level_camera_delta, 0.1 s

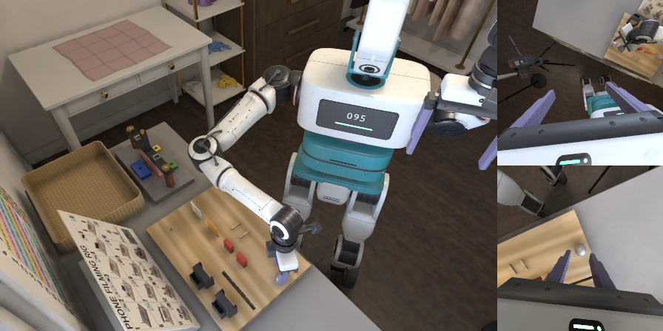R 83 963 447, 0 100 0, 17 0 -99, 47. L 398 516 490, 0 100 0, -95 0 32, 128. Base. Camera 1052, -1 75 67, 100 1 0

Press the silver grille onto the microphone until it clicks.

R494500496 L500500500
